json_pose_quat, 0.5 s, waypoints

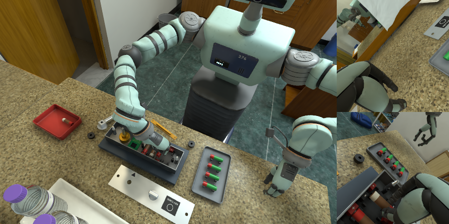R 614 -56 74, 0 0 -100, -12 99 0, 1, tips 13 30 104, 13 49 105, 5 38 53. L 546 282 111, 0 0 -100, -99 -11 -1, 9, tips 13 -24 105, 13 -55 105, 5 -37 63. Base. Camera 852 72 646, -56 -27 -79, -52 85 8
{"right": {"position": [0.614, -0.056, 0.074], "rotation": [0.001, -0.059, 0.998, 0.001], "gripper": 0.001, "thumb": [0.013, 0.030, 0.104], "index": [0.013, 0.049, 0.105], "middle": [0.005, 0.038, 0.053]}, "left": {"position": [0.546, 0.282, 0.111], "rotation": [0.002, -0.745, 0.668, -0.001], "gripper": 0.009, "thumb": [0.013, -0.024, 0.105], "index": [0.013, -0.055, 0.105], "middle": [0.005, -0.037, 0.063]}, "base": [0.000, 0.000, 0.000]}

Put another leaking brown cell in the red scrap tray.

{"right": {"position": [0.637, -0.112, 0.094], "rotation": [0.000, 0.052, 0.999, -0.001], "gripper": 0.000, "thumb": [0.015, 0.045, 0.098], "index": [0.017, 0.032, 0.097], "middle": [0.005, 0.038, 0.052]}, "left": {"position": [0.546, 0.281, 0.111], "rotation": [0.003, -0.742, 0.671, -0.002], "gripper": 0.010, "thumb": [0.013, -0.023, 0.105], "index": [0.013, -0.054, 0.105]}}
